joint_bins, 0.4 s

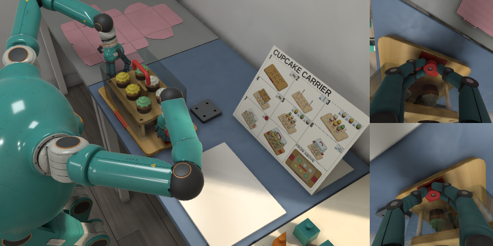R joints 104 79 -68 127 96 -74 -84, 438 -154 42, 9 23 -97, -91 41 1, 13, tips 0 -15 144, 12 9 144, -12 22 147. L joints 118 94 -89 129 -77 65 80, 425 223 45, 8 -23 -97, 93 38 -1, 19, tips 0 18 144, 12 -18 146, -12 -18 146. Torso joints 379. Base. Camera 27 -941 1044, 35 59 -73, 86 -52 -1

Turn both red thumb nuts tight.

132 129 123 128 128 131 128 0 128 128 128 128 128 128 128 127 127 118 116 139 105 153 147 1 7 128 125 127 128 131 127 128 131 127 129 128 128 128
